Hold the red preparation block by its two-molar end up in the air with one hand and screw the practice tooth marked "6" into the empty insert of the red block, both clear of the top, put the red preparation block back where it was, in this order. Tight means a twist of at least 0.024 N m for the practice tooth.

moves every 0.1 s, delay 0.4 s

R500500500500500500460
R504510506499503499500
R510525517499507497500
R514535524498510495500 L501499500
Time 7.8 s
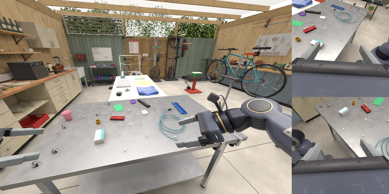C525 R532571321422556526535504594110e586550229 L415568307569544558564500423110e418557210

R516538526498511494500
R515537525498511495500
R515537524498511495500
R515536524498511495500
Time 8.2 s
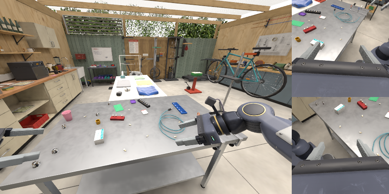C525 R534579326425559531541504591083e586549230 L414568307569544558564500423110e418557210

R516537525498511494500
R516537525498511494500
R516537524499511495500
R511527517499508496500
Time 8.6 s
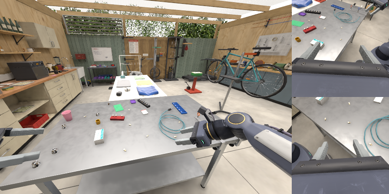C525 R541595337436565540555503583070e583547235 L415568307569544558564500423110e418557210

R505511506499504498500
R502501501
hold
hold
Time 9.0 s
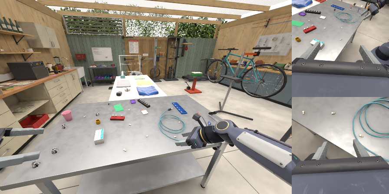C525 R547611348448571547568501573070e582545245 L415568307569544558564500423110e418557209

R500498499 L500498499
R500493499e500493499 L500493499e500493500
R500486500e500486500 L500486500e500486500
R500480500e500481500 L501481500e500481500
R500476500e501480498 L501476499e500480501
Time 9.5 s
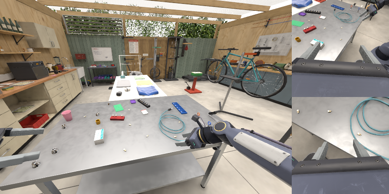C525 R548612349450572548570500572070e581545246 L415568307569544558564500423110e418557210

R500474499e501480498 L500474499e500479501
R500477499e500480499 L500477500e500479501
R501480500e500480500 L501479500e500480500
R501481500e500480500 L501481500e500480499
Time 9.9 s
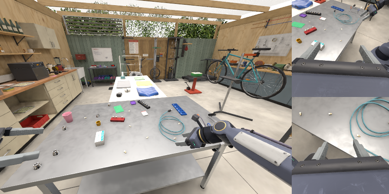C525 R548612349450572548570500572070e581545246 L415568307569544558564500423110e418557210

R500481499e500480500 L500481499e500480500
R500480499e500479500 L500480499e500479500
R500478500e500479499 L500478499e500479500
R500478500e500479500 L500478500e500479500
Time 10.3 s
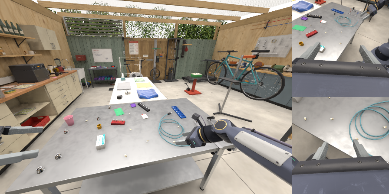C525 R548610349450572548570500572070e582545246 L415566307569544558564500423110e418557210

R500479500e500479500 L501479500e500479500
R500479499e500479500 L501479500e500479500
R501480499e500479499 L500480499e500480500
R501481500e500479500 L500481499e500480499
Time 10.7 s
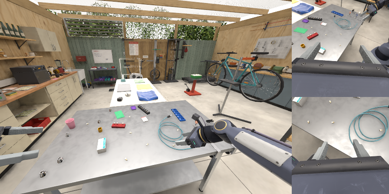C525 R548611349450572548570500572070e582545246 L414566307569544558564500423110e418557210

R500486500e499479502 L500485499e500481498
R500491500e499485502 L500491500e500487499
hold
L501499499
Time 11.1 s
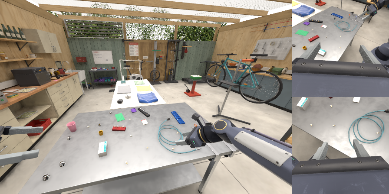C525 R548611348450572548570500572070e582545246 L415566307569544558564500423110e418557210

R500499499
hold
hold
B500502498
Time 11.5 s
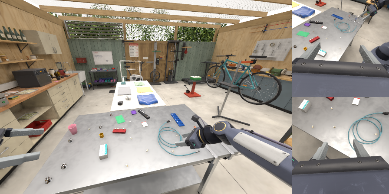C525 R548613349450572548570500572070e581545247 L414569307569544558564500423110e418557210

B499509493
B497520486
B496530478
B495540471
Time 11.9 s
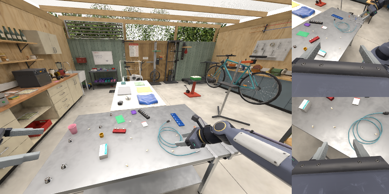C525 R548612348450572548570500572070e581545246 L415568307569544558564500423110e418557209

B495547465
B494555460
B494559457
B494565452
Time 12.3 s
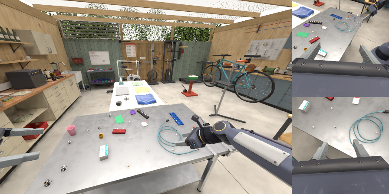C525 R547612349450572548570501572070e581545246 L414568307568544558564501423110e417557209

B494567450
B494567451
B493566452
B493565452
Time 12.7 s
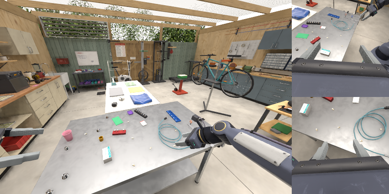C525 R548612349450572548570501572070e581545246 L414568307569544558564501423110e417557210

B494559457
B495556459
B495546466
B495538472
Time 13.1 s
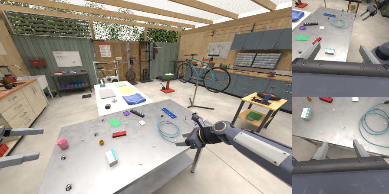C525 R548612349450572548570500572070e581545246 L414568307569544558564501423110e417557209

B496530478
B498519486
B499509493
hold
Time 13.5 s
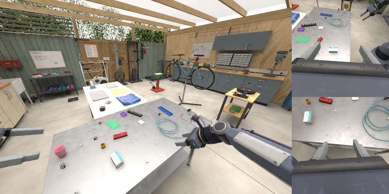C525 R548612348450572548570500572070e582545246 L415568307569544558564500423110e419557210

hold
hold
hold
hold
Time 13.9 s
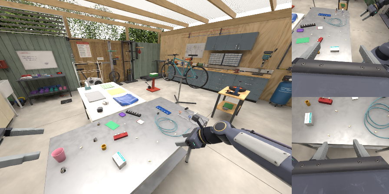C525 R548612348450572548570500572070e582545246 L415568307569544558564500423110e419557209

hold
L493516514496499504460
L485533528493497507460
L482541535491496509460
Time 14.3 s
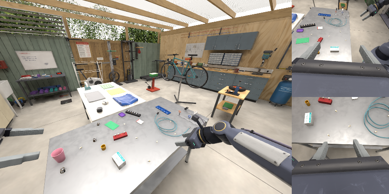C525 R548612349450572548570500572070e581545246 L414568307569544558564500423110e418557209

L482540534491496509460
L482540533491496509460
L482539532491496509465
L482539532491496509500
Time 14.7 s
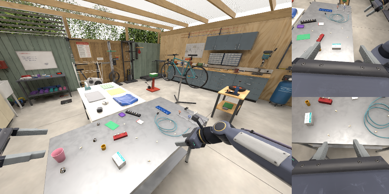C525 R548612349450572548570500572070e581545246 L411575313565550557566500425104e418554216

L482539533491496509500
L482538533492496509500
L481539533492496509500
L481539532491496509500
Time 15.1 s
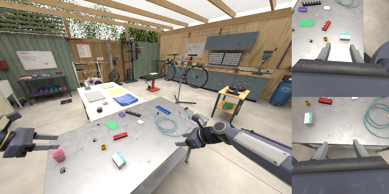C525 R548612348450572548570500572070e581545246 L403593327555566552570498428046e420547236

L481538531491496509500
L482538532492496509500
L482537532492496509500e505522552
L482537531492497508500
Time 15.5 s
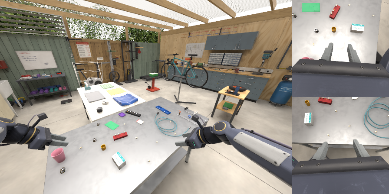C525 R548612348450572548570500572070e581545246 L395610342543579544574498432040e425545263

L482536531493497507500
L483534528495497506500
L484532527497498504500
L485530525499499502500
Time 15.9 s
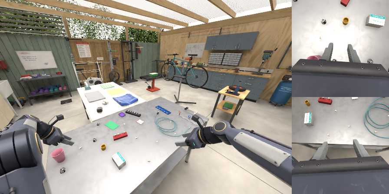C525 R548612348450572548570500572070e581545246 L387627355530589535577498437040e427553287

L485530524
L485529524
L486527523
L492516513
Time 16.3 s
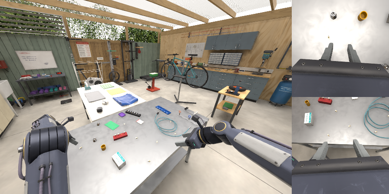C526 R548612348450572548570500572070e581545246 L379643368522594527580499439040e424567304

hold
hold
hold
L501499500
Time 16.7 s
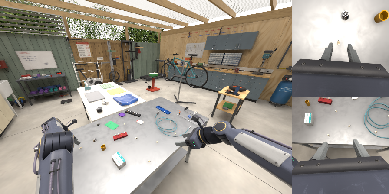C526 R548612348450572548570500572070e582545245 L372656379521594527580499439040e417582313

hold
L505492500500500500518
L513479502
L523471504501502500500
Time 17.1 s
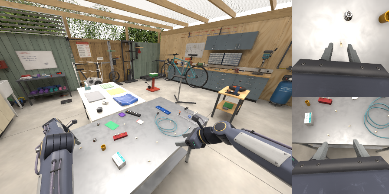C526 R548612348450572548570500572070e581545246 L372657380521594527580500440040e416583313

L529471506501505498500
L532478508502508496500
L535485510503511495500
L535490509503513494500e506502504
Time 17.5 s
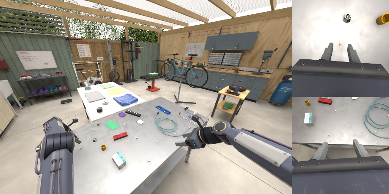C526 R548612348450572548570500572070e582545246 L374654381521594527580499440040e418581313

L534491509503514493500
L527494507502511495500
L514496503502505497500
hold
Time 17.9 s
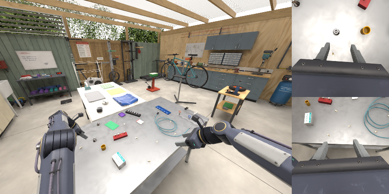C526 R548612348450572548570500572070e581545246 L388644385529592527572498431058e423576311

L500499498500500500500
hold
hold
hold
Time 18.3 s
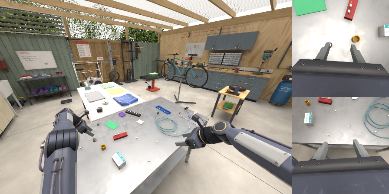C526 R548612348450572548570500572070e581545245 L398642388539589525561496421058e424577312

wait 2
L500498498
hold
L500499499
hold
B500499501
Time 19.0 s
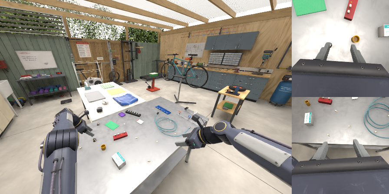C526 R548612348450572548570500572070e581545245 L398642388539589525561496421058e424577312

B503493509
B509482523
B516470539
B522460553
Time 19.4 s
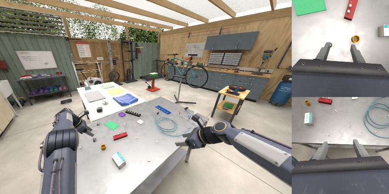C526 R548612348450572548570500572070e581545245 L398641388539589525561496421058e424577312

B526453561
B528450566
B529448570
B526452564
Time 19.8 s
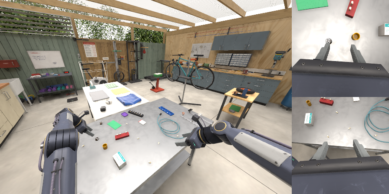C525 R548612349450572548570500572070e582545246 L399641388539589525561496421058e425577313

B523457556
B518467544
B512479529
B505491512
